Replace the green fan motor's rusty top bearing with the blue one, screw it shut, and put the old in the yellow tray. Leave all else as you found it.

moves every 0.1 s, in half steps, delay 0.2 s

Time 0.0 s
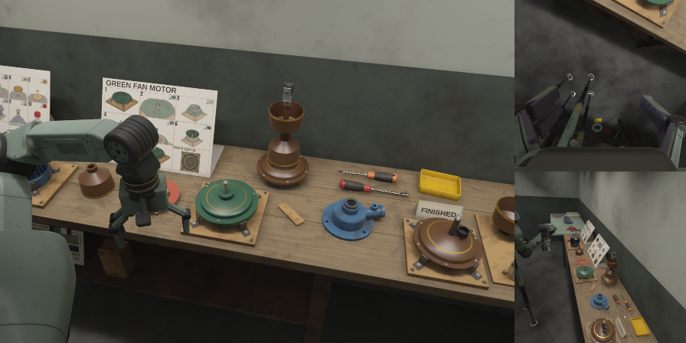C541 R450665386500600500598500518120e371636415

hold
R500494500
R500480500e500482500
R500464500e500464500
R500458500e500454500
R500464500e498458501
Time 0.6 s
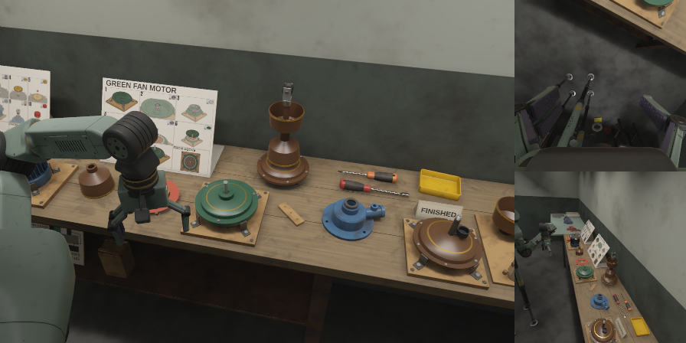C541 R450662386500600500598500518120e371635414

R500474500e500470500
hold
R500498500
hold
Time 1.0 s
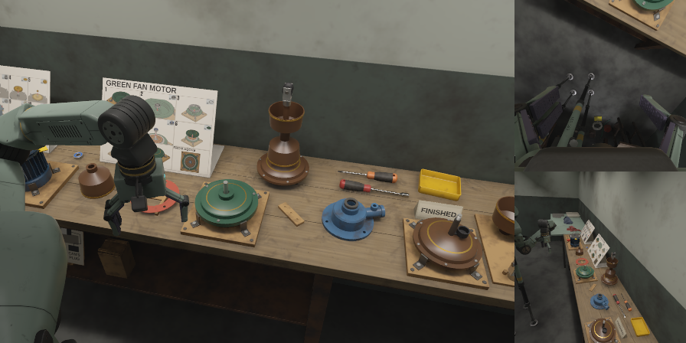C541 R450656386500600500598500518120e371626415

hold
hold
hold
B501498499
B501494498
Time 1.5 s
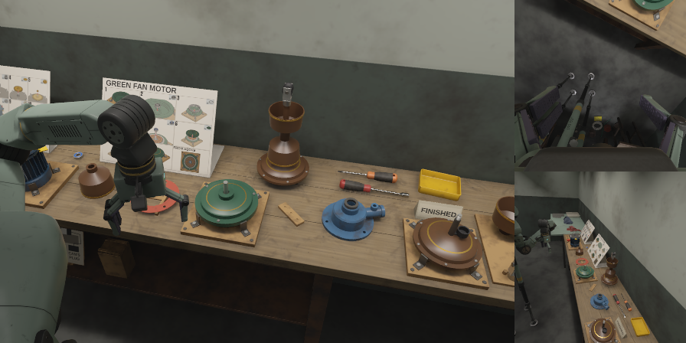C541 R450655386500600500598500518120e371626414

B502491496
B503487494
B504484493
B505481492
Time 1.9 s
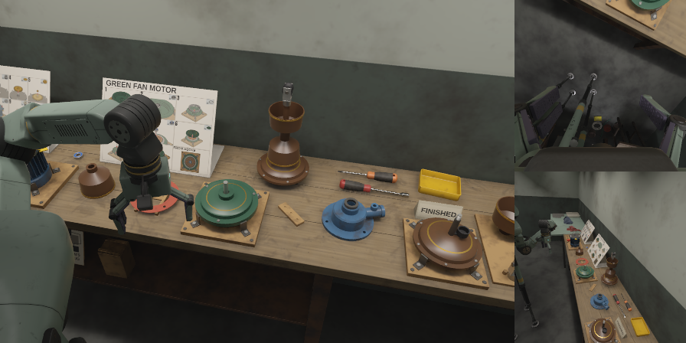C541 R454655386500600500598500517120e373626415

B506478491
B507475489
B507472488
B507469487
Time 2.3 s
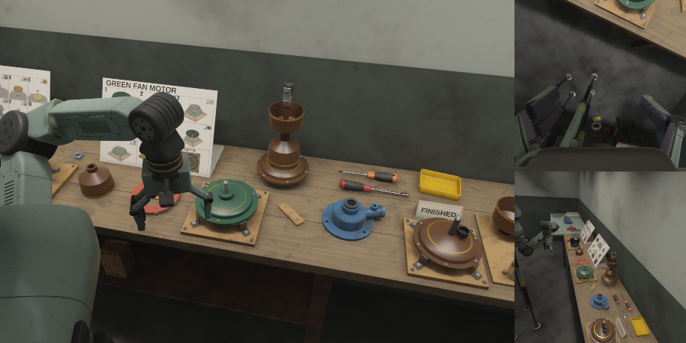C541 R464655389500600500599500515120e384626419

B508467486
B509464485
B510462484
B510460484
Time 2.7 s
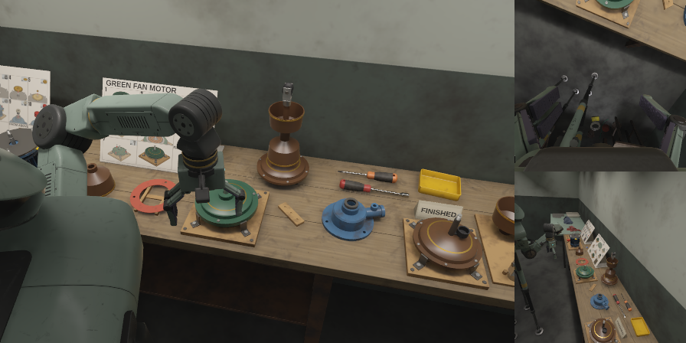C541 R480655391500600500599500511120e400626425

B510458482
B510457481
B511456481
B512454481
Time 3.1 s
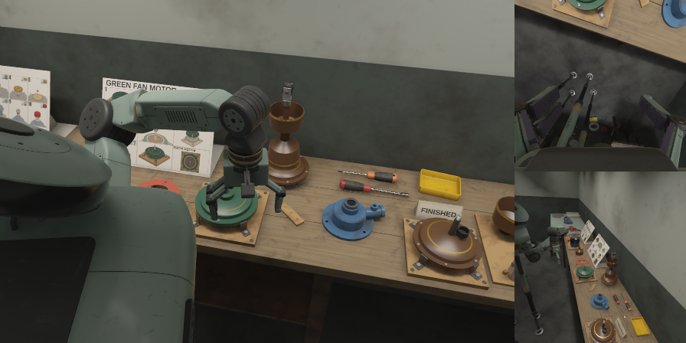C541 R501655394500600500600500506120e423626432

B512452480
B511452480
B511453480
B512452480
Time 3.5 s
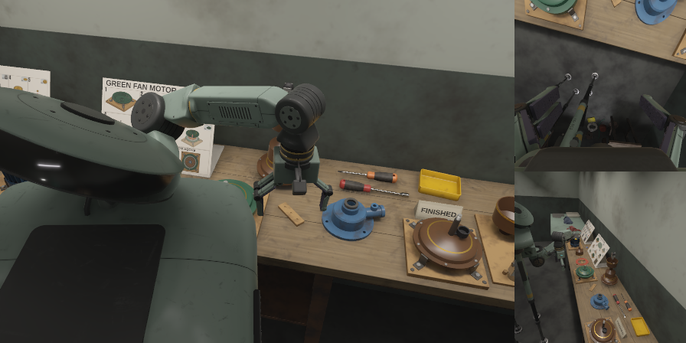C541 R526656396500600500600500501120e449626438

B512452479
B512452479
B511454480
B511454481
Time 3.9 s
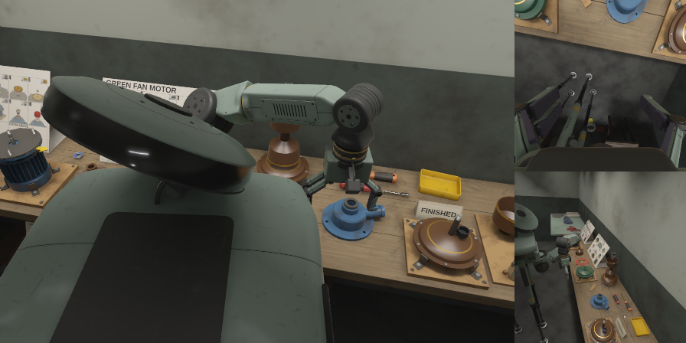C541 R551656397500600500600500495120e477626443

B511456482
B511456482
B510458482
B509460483
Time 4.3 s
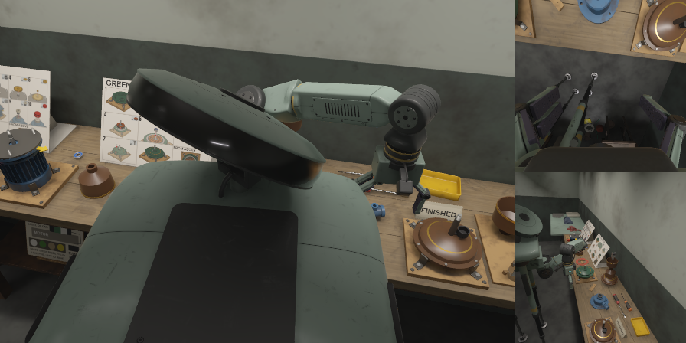C541 R574655396500600500599500489120e503626446

B509462483
B509465485
B508467486
B508469487
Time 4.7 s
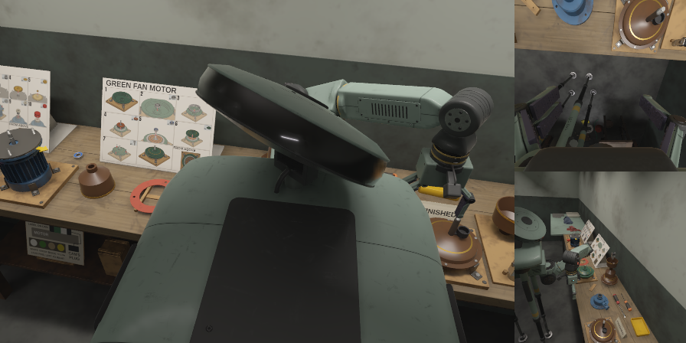C541 R595655394500600500599500484120e527626448

B507472488
B506475490
B506478491
B505481492
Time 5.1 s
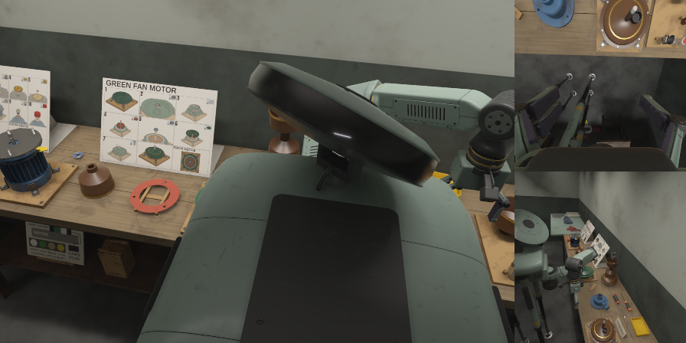C541 R611656392500600500598500481120e545626448

B504485493
B503488495
B502491496
B501494498
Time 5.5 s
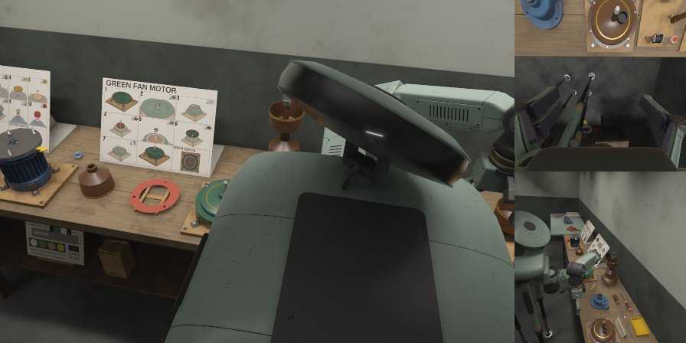C541 R620655391500600500598500479120e557626448

hold
hold
hold
hold
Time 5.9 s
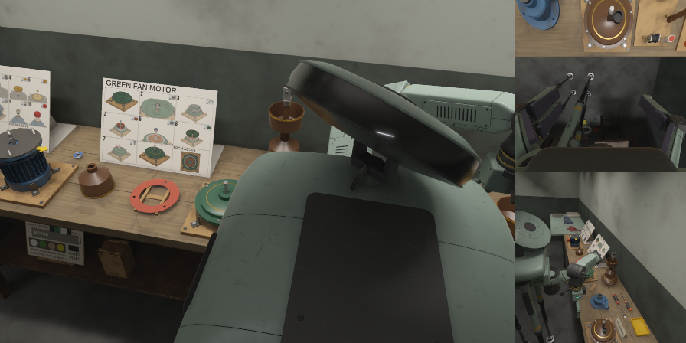C541 R622655390500600500598500478120e561626448

R500502503500500500460
R505510517500496500460
R512518536500492500460
R520530555501486498460
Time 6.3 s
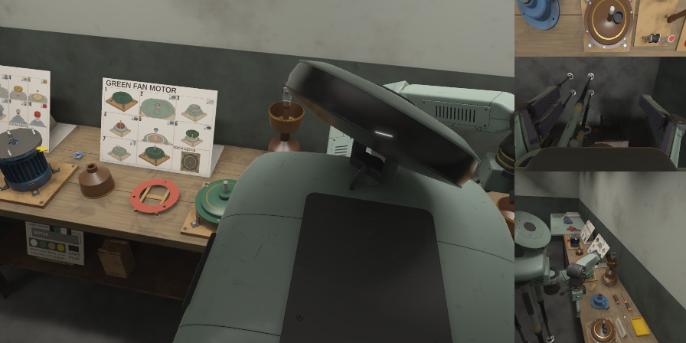C541 R622656391500600500598500478116e560627448

R525538571503482500460
R528546582503480500462
R531550589501478498500
R531550592501478498500
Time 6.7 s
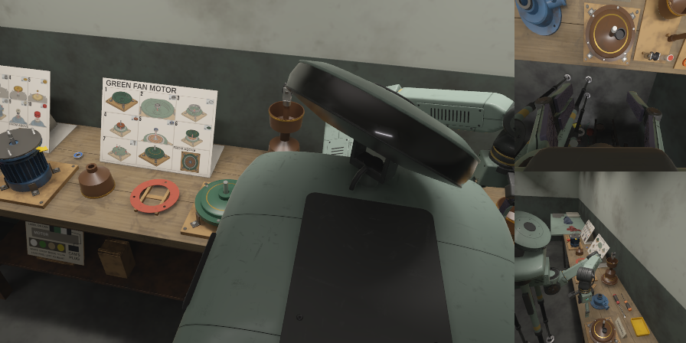C541 R627662403500600501599500489082e557631451

R528550595504476498500
R526546595504474498500
R519544598504472498500
R511542601503470497500
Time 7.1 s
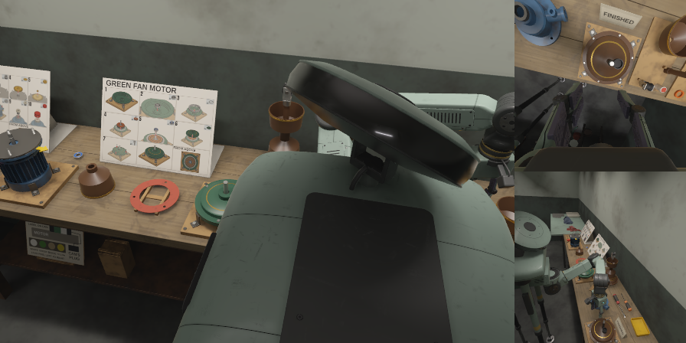C541 R633673422500600502600500505058e554638454

R502538602504468495500
R491530601505464497500
R480522592505464497500
R468514587504464498500
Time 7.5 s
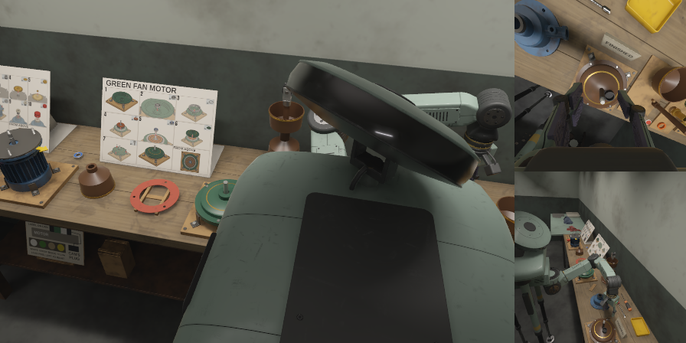C541 R635681443501600503596498527058e549643457

R459508582503464497500
R458506577504464495500
R455510577504462495500
R460516578504464495500
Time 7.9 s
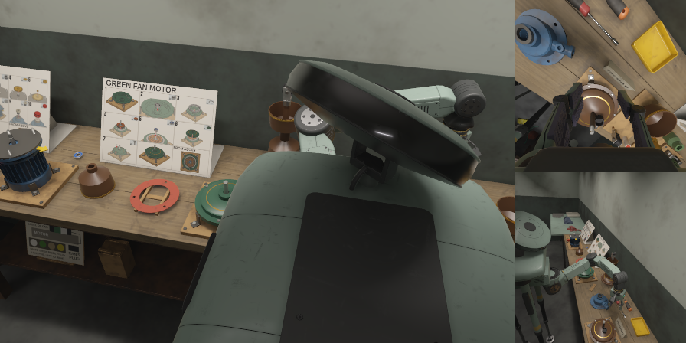C541 R628684461502600506586495551058e540645457

R463526583503464497500
R469536589503464497500
R475544588503464497500
R481554590504466495500
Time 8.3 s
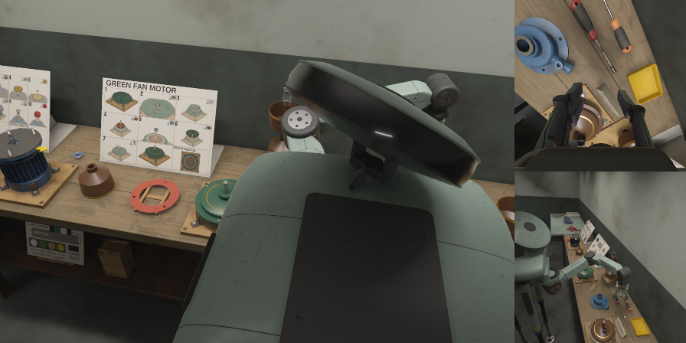C541 R620688478503600508569492572058e532647457

R489560586504468495500
R493566587504470495500
R495568586503470497500
R497564577503474497500
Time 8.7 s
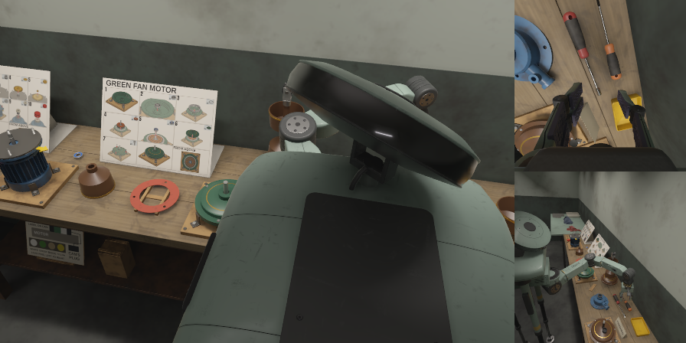C541 R616700496504599510550490586058e530652458

R498558566503478497500
R500552541503486497500
R501548518
R502532504
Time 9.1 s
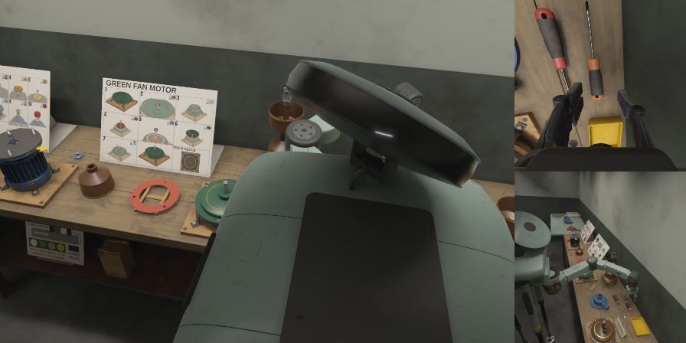C541 R615713512504599511533488594058e534659460

R502518501
hold
hold
hold
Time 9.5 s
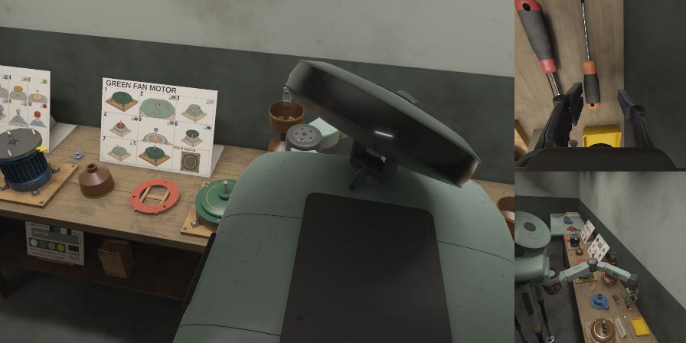C541 R615719513504599512532487594058e535663460

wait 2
R498518490500494500489
R497536482500488500500
R497550485500488500500
R499550492
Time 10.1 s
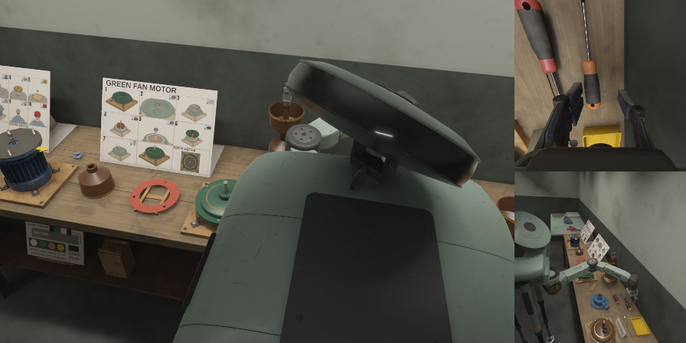C541 R615720512504599512531487594058e534663460

R500542497500498500500
R500528500
R500512500
hold
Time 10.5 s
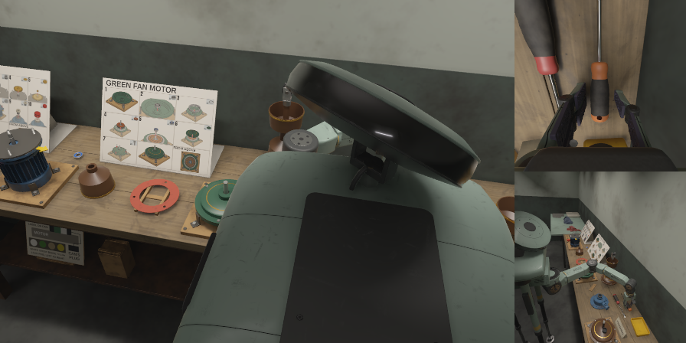C541 R615730510503599512526487596047e533668461

R500504500500500500480
hold
hold
hold
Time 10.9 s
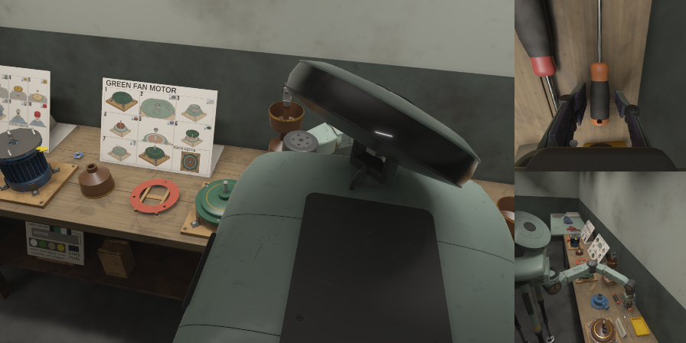C541 R615731510503599512526487596046e532668461

hold
hold
R500502500500500500495
hold
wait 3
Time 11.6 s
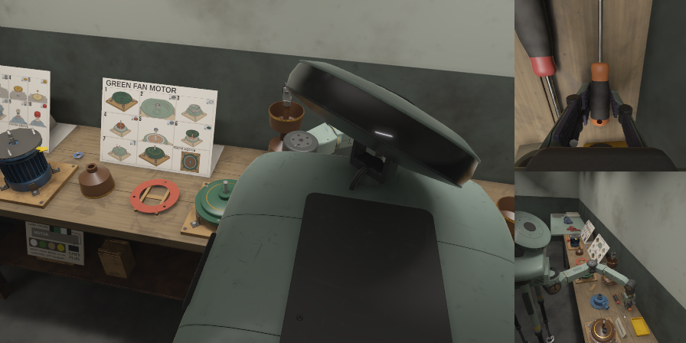C541 R615731510503599512526487596031e533668461

R500482500
R500460500
R500430500
R500412500
R500396500
R501392498
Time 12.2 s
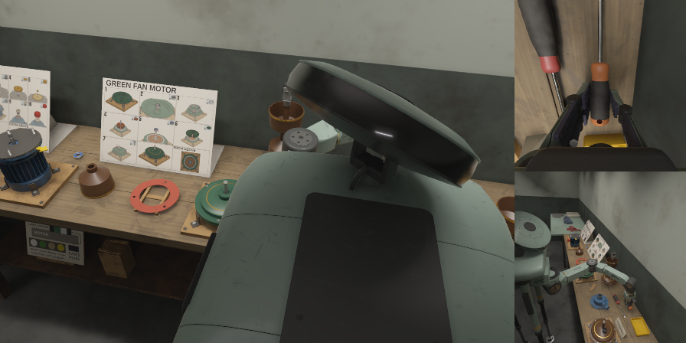C541 R615724510504599512525487596031e532665460

R500388500
R498390499
R495388496
R491392492501498498500
